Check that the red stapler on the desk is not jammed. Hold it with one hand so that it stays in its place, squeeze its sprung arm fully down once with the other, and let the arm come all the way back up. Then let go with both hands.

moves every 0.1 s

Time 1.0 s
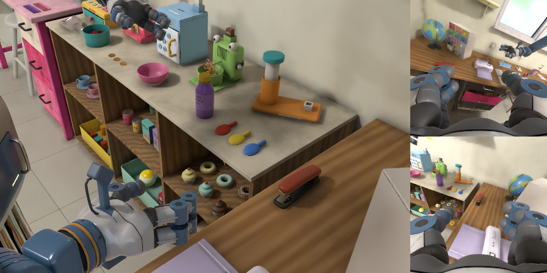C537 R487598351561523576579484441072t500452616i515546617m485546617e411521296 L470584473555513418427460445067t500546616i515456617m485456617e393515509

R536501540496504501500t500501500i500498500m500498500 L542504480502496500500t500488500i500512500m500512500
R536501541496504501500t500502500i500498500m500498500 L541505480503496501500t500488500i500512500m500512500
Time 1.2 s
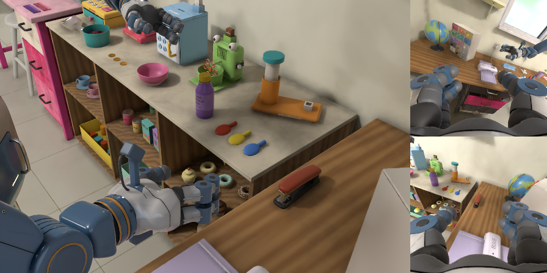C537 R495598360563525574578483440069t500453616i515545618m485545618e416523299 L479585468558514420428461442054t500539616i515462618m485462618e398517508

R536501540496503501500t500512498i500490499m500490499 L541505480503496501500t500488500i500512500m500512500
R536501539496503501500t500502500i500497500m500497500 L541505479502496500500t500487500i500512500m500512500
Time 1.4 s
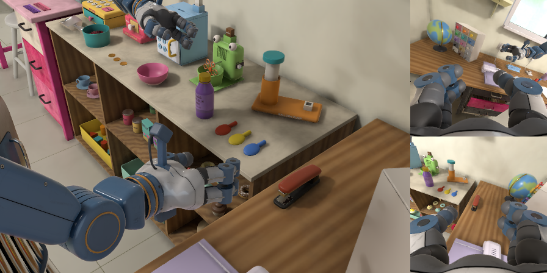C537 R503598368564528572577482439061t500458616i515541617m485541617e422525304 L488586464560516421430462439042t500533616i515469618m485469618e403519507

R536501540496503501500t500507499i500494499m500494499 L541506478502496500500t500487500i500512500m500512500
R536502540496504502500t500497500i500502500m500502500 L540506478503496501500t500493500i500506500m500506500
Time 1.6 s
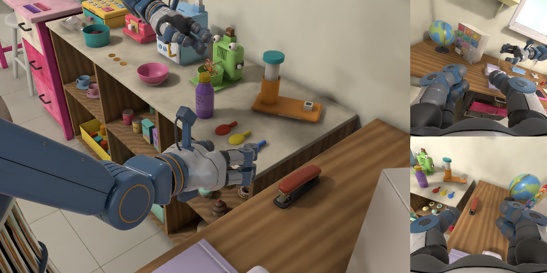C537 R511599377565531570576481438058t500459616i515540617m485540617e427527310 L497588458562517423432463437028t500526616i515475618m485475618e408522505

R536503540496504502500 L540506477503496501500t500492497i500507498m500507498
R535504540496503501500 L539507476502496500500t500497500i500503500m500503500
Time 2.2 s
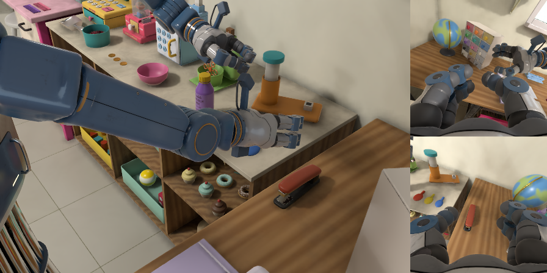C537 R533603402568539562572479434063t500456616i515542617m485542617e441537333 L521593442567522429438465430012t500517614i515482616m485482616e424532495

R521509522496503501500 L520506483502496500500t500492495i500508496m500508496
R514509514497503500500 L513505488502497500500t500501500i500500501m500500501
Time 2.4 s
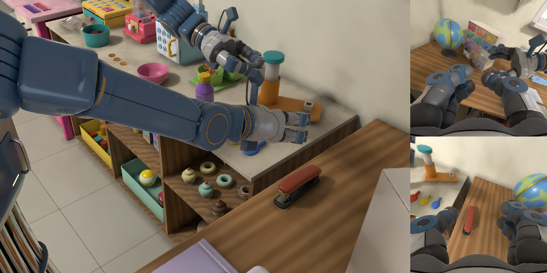C537 R538605407569541560571477434063t500456616i515542617m485542617e444540339 L525594439569523432440466428006t500513612i515485615m485485615e427535492

R507508507498502500500 L508502492t500496498i500504499m500504499
R503505502 L504501496501499500500t500507504i500496503m500496503
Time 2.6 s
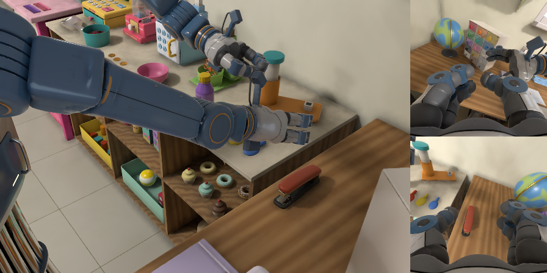C537 R539607408569542558571477433063t500456616i515542617m485542617e445542343 L527595438570524432440467427006t500514612i515485615m485485615e429536491

L501500499
hold
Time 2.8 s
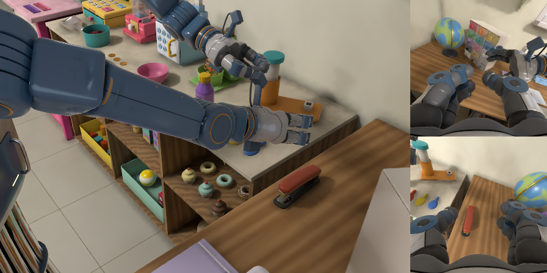C537 R539607408569542558570477433063t500456616i515542617m485542617e445543343 L527595437570524433441467427012t500518615i515483617m485483617e429536490

hold
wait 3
L499498500
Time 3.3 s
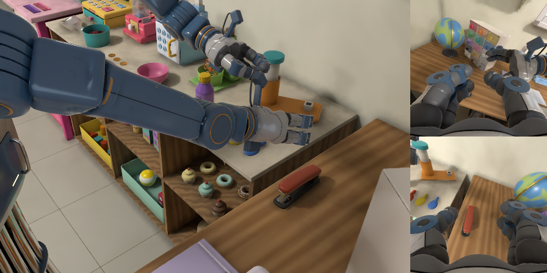C537 R539607408569542558570477433063t500456616i515542617m485542617e445542343 L527595438570524433441467427015t500520616i515482617m485482617e429536490

hold
hold
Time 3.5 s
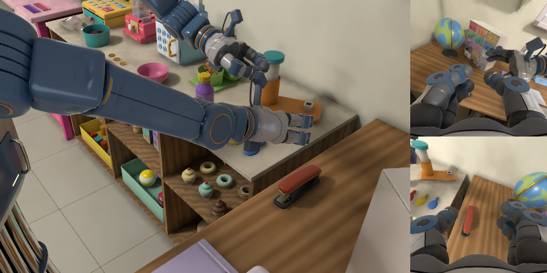C537 R539607408570542558570477433063t500456616i515542617m485542617e445542343 L527594437570524433441467427015t500520616i515482617m485482617e429536490

hold
R500501500 L500502500
R500506500e500507500 L500506500e500507500
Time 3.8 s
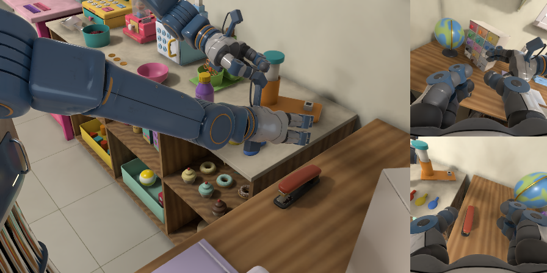C537 R539607408570542558570477433063t500456616i515542617m485542617e445543343 L527594438570524433441467427015t500520616i515482617m485482617e429536490

R500513500e500514500 L499513500e499513500
R499519500e500519500 L499519500e499519500
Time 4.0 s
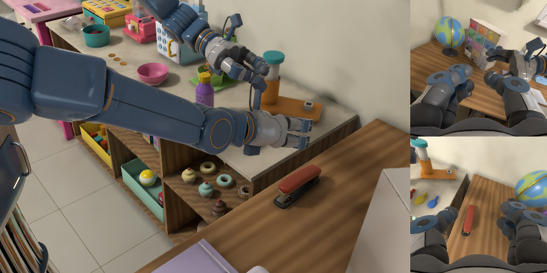C537 R539610408569542558570477433063t500456616i515542617m485542617e445546343 L527598438570524433441467427015t500520616i515482617m485482617e429539490

R499523500e500522500 L500523500e500523500
R500526500e501525501 L500526500e501526500
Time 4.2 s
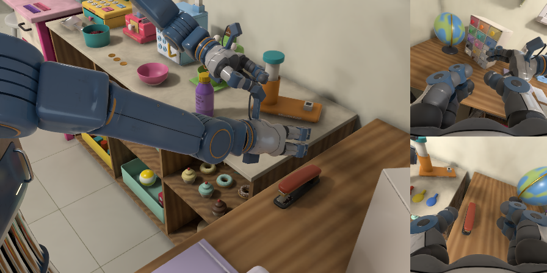C537 R539614408569542558570477433063t500456616i515542617m485542617e445551343 L527602438570524433441467427015t500520616i515482617m485482617e429544490

R500525500e501524501 L499525500e501524501
R500518500e500518500 L499518500e500519501
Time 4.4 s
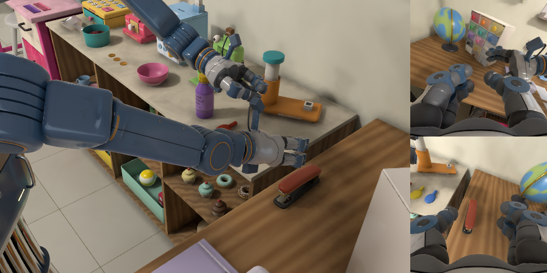C537 R539621408569542558570477433063t500456616i515542617m485542617e445556344 L527609438570524433441467427015t500520616i515482617m485482617e429550491

R499514499e500516499 L499515500e499516500
R499518500e500519500 L499519500e500519500
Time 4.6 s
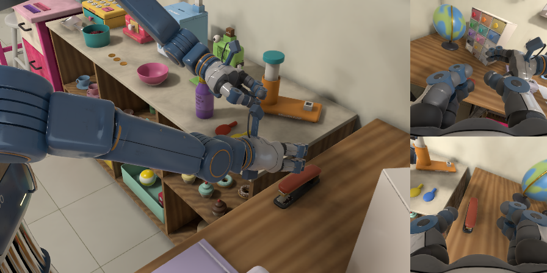C537 R539624408570542558570477433063t500456616i515542617m485542617e445560343 L527611438570524433441467427015t500520616i515482617m485482617e429553491

R500518500e500519500 L500518500e500518500
R500517500e500517500 L501517500e500517500
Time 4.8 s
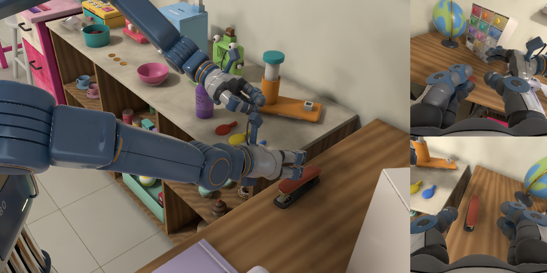C537 R539629408569542558570477433063t500456616i515542617m485542617e445564343 L527617438570524433441467427015t500520616i515482617m485482617e429557491

R499517500e500517500 L499516500e500517500
R499517500e500518500 L499517500e500517500
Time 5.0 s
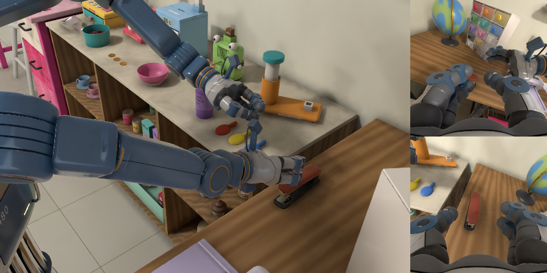C537 R539632408569542558570477433063t500456616i515542617m485542617e445568343 L527620437570524433441467427015t500520616i515482617m485482617e429561491

R500515500e500516500 L500515500e499516500
R500516500e500516500 L500516499e499517500
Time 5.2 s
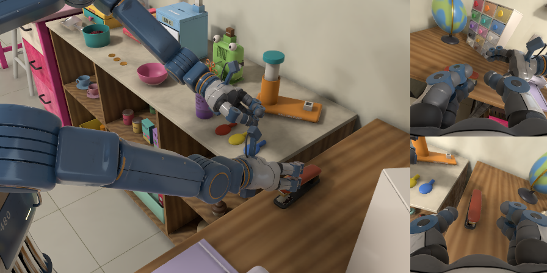C537 R539636408569542558570477433063t500456616i515542617m485542617e445572343 L527623438570524433441467427015t500520616i515482617m485482617e429565491

R499517500e500517500 L499517500e499517500
R499517500e500518500 L499517500e499517500
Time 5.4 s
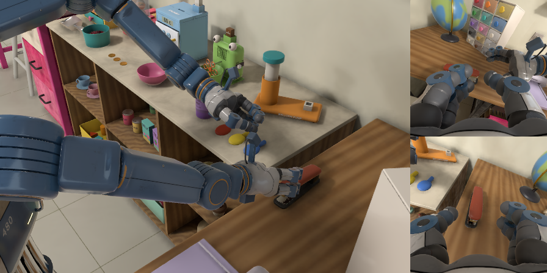C537 R539641408569542558570477433063t500456616i515542617m485542617e445575343 L527628438570524433441467427015t500520616i515482617m485482617e429569491

R500513500e499516499 L500513500e499515500
R500508500e499510499 L500508500e499510500
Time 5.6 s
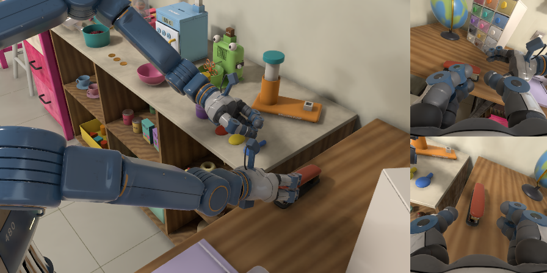C537 R539644408569542558570477433063t500456616i515542617m485542617e445579343 L527631438570524433441467427015t500520616i515482617m485482617e429572491

Re500505499
hold
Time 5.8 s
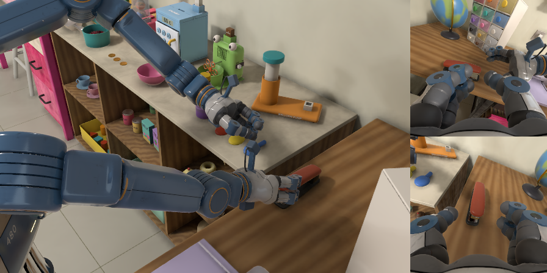C537 R539644408570542558570476433063t500456616i515542617m485542617e445580343 L527632438570524433441467427015t500520616i515482617m485482617e429573490

hold
hold
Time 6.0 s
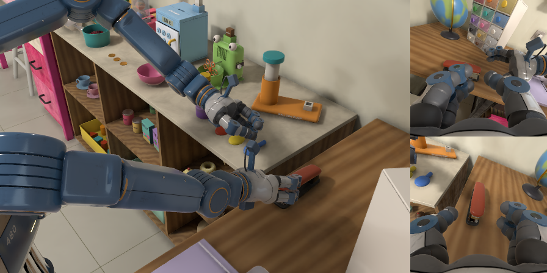C537 R539644408569542558570477433063t500456616i515542617m485542617e445580343 L527632438570524433441467427015t500520616i515482617m485482617e429573490

R502504502t500505500i500495500m500495500 L502500498t500496500i500505500m500505500
R505509503 L505500495
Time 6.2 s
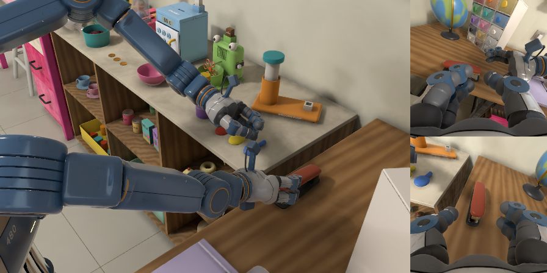C537 R540646409569542558570477433060t500458616i515541617m485541617e445581343 L528632437570524433441467427013t500518616i515483618m485483618e429574490

R508515504 L511501491t500495500i500505500m500505500
R509520504499499500500t500501500i500499500m500499500 L517502488t500499499i500502499m500502499
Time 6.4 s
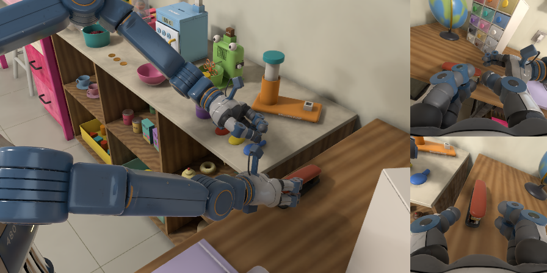C537 R541649410569542559571476433055t500460616i515538617m485538617e446586344 L531632435570524432440467427007t500516616i515486618m485486618e430575488

R509520504t500503500i500497500m500497500 L523503484t500495498i500504498m500504498
R508518503t500502500i500498500m500498500 L528505480t500499500i500501500m500501500
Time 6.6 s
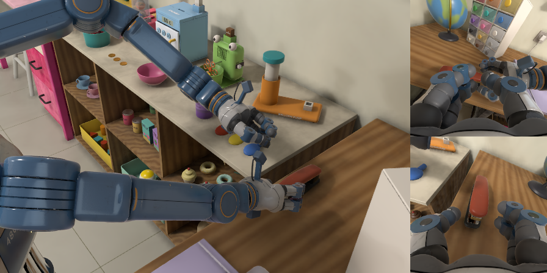C537 R543654410569543559571476434054t500461616i515537617m485537617e446591346 L536633431570524432440467427005t500514615i515487617m485487617e434577484

R506515504t500503500i500497500 L529507478t500496498i500504498m500504498
R505513503500499499500t500507499i500494499m500494499 L527509478t500494496i500506497m500506497
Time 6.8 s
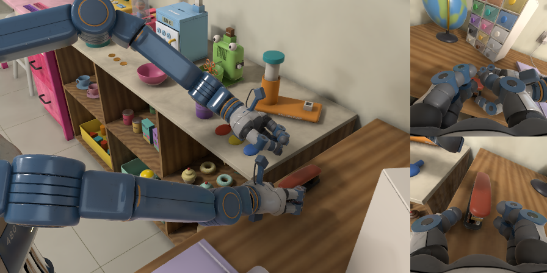C537 R545657411569542559571476434051t500463616i515536617m485536617e446594350 L543635426570524432440467427002t500513614i515488616m485488616e438582477

R504510502499499499500t500502500i500499500m500498500 L521510481t500492495i500508496m500508496
R502507502t500499500m500500501 L514511485i500506497m500506497
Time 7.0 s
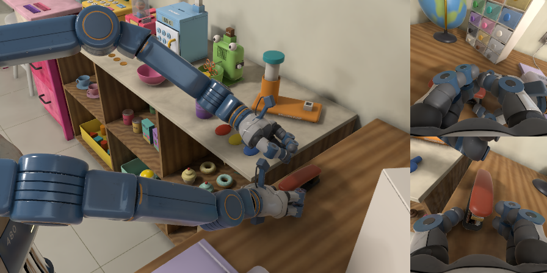C537 R546659411569542559572475435046t500465615i515534617m485534617e446597353 L546637422569524432440467427000t500510612i515492615m485492615e441586471

R501505501m500502501 L508509491500499500500i500503498m500503498
R501502500500499500500m500501500 L503507495t500507504i500495503m500495503
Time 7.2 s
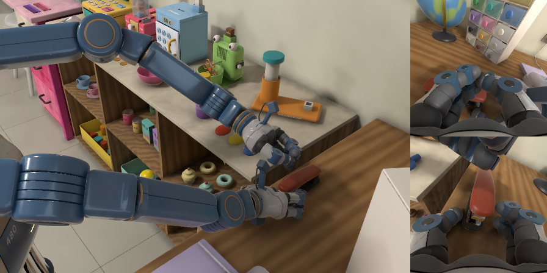C537 R546660411569542559572475435049t500463615i515535617m485535618e446598354 L548639420570524433441467427000t500507611i515494614m485494614e443590467

R500501500 Lt500506504i500494504m500494504
L500501500t500505504
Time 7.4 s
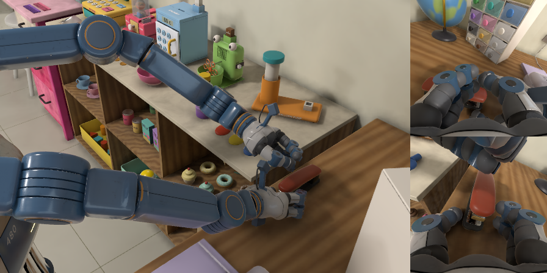C537 R546660412568543560572475435049t500463615i515535617m485535617e446598355 L548640420570524433441467427000t500511613i515491616m485491616e443590467

Lt500503503
hold
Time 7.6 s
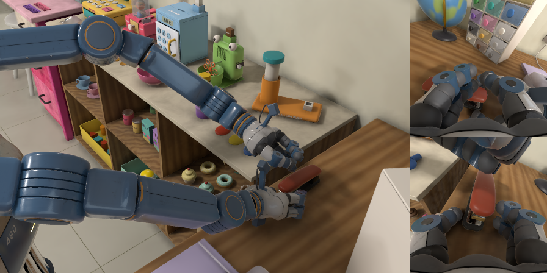C537 R546660412568543560572475435050t500463615i515535617m485535617e446598355 L549640420570524433441467426002t500513615i515488617m485488617e443591467

Rt500506500m500495500
Rm500496501
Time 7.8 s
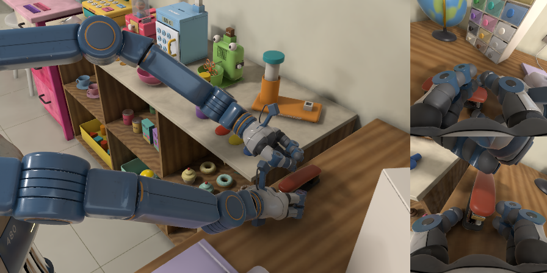C537 R546660412568543560572475435047t500465616i515535617m485534617e446598355 L549640420570524433441467426003t500514616i515488617m485488617e443591467

Rm500496501
Rm500496501
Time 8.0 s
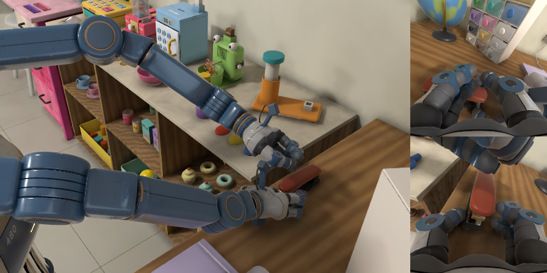C537 R546660412568543560572475435043t500468615i515535617m485532618e446598355 L549640420570524433441467426003t500514616i515488617m485488617e443591467

Rm500496501
Rm500496500
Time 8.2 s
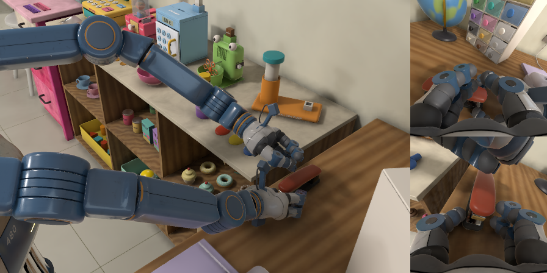C537 R546660412568543560572475435041t500469615i515535617m485530619e446598355 L549640420570524433441467426003t500514616i515488617m485488617e443591467

Rm500496500
Rm500495500
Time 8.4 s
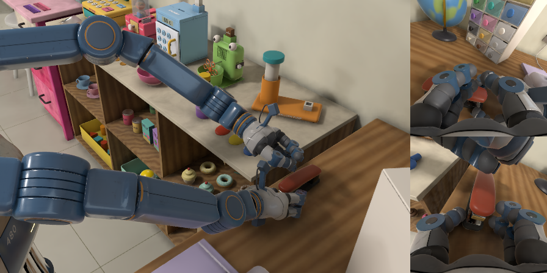C537 R546660412568543560572475435040t500469615i515535617m485528619e446598355 L549640420570524433441467426003t500514616i515488617m485488617e443591467

Rm500495500
Rm500495500
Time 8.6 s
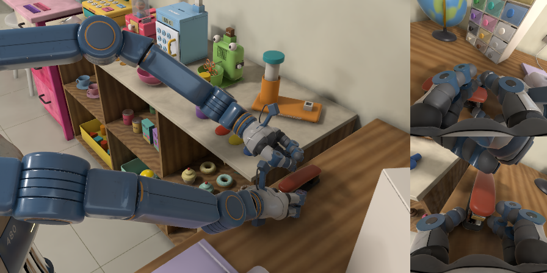C537 R546660412568543560572475435039t500469615i515535617m485525619e446598355 L549640420570524433441467426003t500514616i515488617m485488617e443591467

Rm500494499
Rm500494498
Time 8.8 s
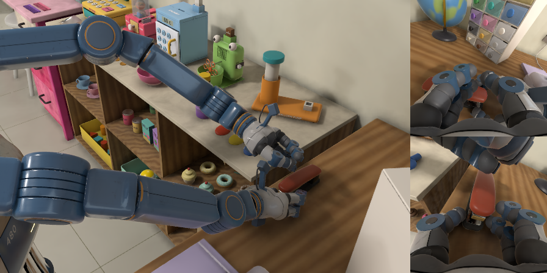C537 R546660412568543560572475435038t500469615i515535617m485523619e446598355 L549640420570524433441467426003t500514616i515488617m485488617e443591467

Rm500495499
Rm500496500
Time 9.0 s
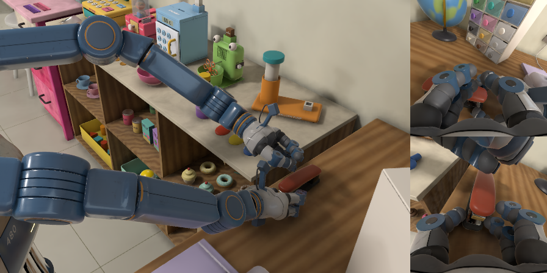C537 R546660412568543560572475435036t500469615i515535617m485519618e446598355 L549640420570524433441467426003t500514616i515488617m485488617e443591467

Rm500496500
Rm500496499
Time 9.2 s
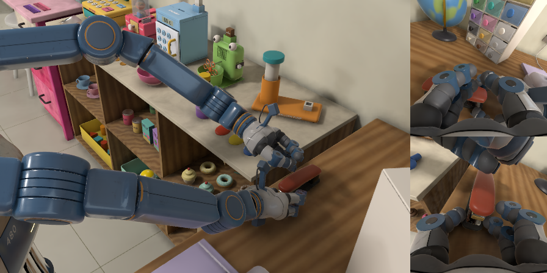C537 R546660412568543560572475435035t500469615i515535617m485518618e446598355 L549640420570524433441467426003t500514616i515488617m485488617e443591467

Rm500496499
Rt500500501m500496500
Rm500496500
Rt500500501m500496499
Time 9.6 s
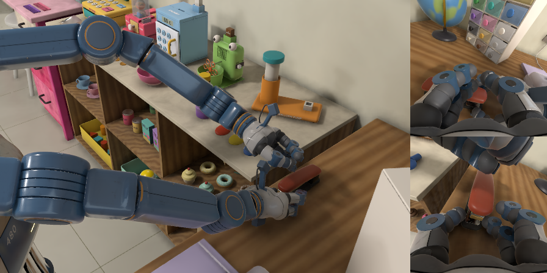C537 R546660412568543560572475435035t500468616i515535617m485516618e446598355 L549640420570524433441467426003t500514616i515488617m485488617e443591467

Rm500496499
Rt500501500m500496499
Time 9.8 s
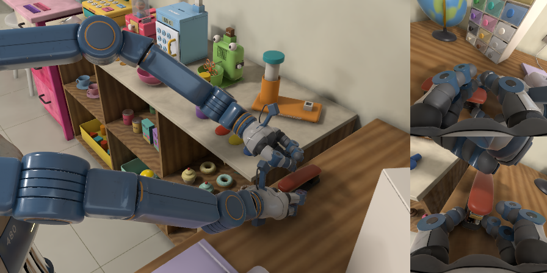C537 R546660411568543560572475435035t500468617i515535617m485515618e446598355 L549640420570524433441467426003t500514616i515488617m485488617e443591467

Rt500502499m500496499
hold
